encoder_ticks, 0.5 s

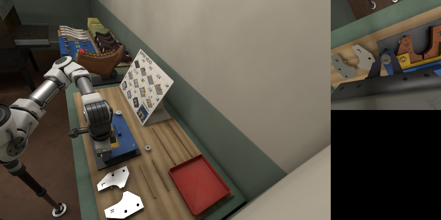R joints -61 102 71 139 68 92 100, 528 -62 86, 0 0 -100, 2 100 0, 27. Torso joints 572. Base. Camera 533 -443 649, 39 65 -65, 91 -40 15
1356,3213,2859,3634,2821,3097,3183,27,572,0,0,2048

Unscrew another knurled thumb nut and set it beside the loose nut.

1331,3292,2882,3633,2790,3024,2419,0,572,0,0,2048
